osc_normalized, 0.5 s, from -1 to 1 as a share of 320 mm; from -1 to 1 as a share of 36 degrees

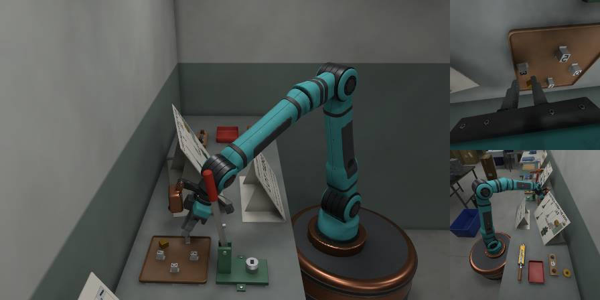R 704 429 53, 48 5 -88, -11 99 0, 25. Base. Camera 599 1356 795, -2 -89 -45, -100 3 -1

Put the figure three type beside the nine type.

[0.001, -0.001, -0.062, 0.000, 0.000, 0.000, 0.55, 0.000, 0.000, 0.000]
